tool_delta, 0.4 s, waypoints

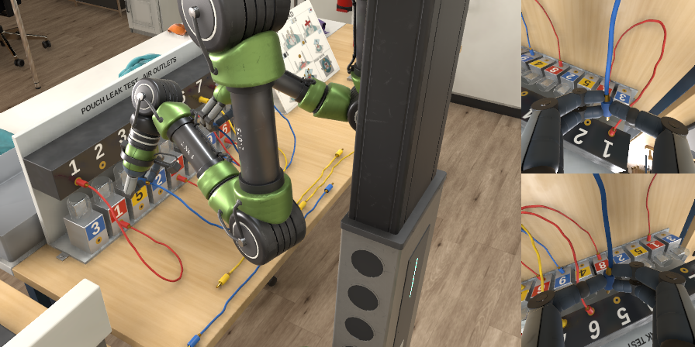R -136 729 1223, -43 90 -1, -60 -29 -74, 5, tips 0 -10 126, 12 12 130, -12 12 131. L -277 725 982, -16 91 38, -41 29 -87, 5, tips 0 10 125, 12 -12 131, -12 -12 131. Base. Camera 971, -1 58 81, 100 2 0

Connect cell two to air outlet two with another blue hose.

R474544571490509477495t500515490i500485491m500484489 L451468530510507524495t500479483i500521486m500522485
